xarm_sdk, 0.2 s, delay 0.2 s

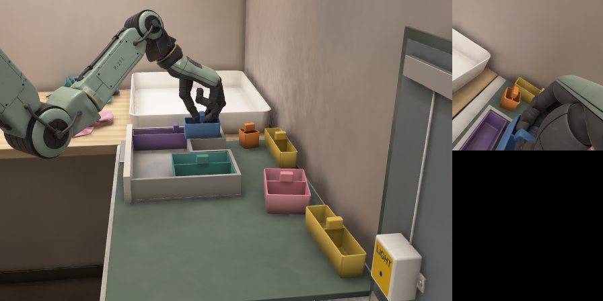R 571 446 122, 5 10 -99, 100 1 5, 8, tips 20 42 148, 30 70 150, 8 69 150, -13 51 67. Base. Camera 436 -825 528, 14 92 -37, 99 -15 1
arm.set_servo_cartesian([571.2, 445.6, 122.3, 176.9, -6.0, 90.8])
arm.set_gripper_position(61)
arm.move_thumb(19.9, 42.1, 147.8)
arm.move_index(30.3, 69.6, 149.7)
arm.move_middle(7.7, 69.4, 149.5)
arm.move_ring(-13.4, 51.5, 67.2)
base.move(0.0, 0.0, 0.0)

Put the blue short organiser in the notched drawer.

arm.set_servo_cartesian([573.5, 452.0, 99.1, 177.0, -0.8, 90.8])
arm.set_gripper_position(0)
arm.move_thumb(20.9, 62.2, 140.7)
arm.move_index(28.5, 58.6, 145.8)
arm.move_middle(7.2, 59.7, 145.3)
arm.move_ring(-13.4, 50.6, 67.7)
base.move(0.1, 0.0, 0.0)
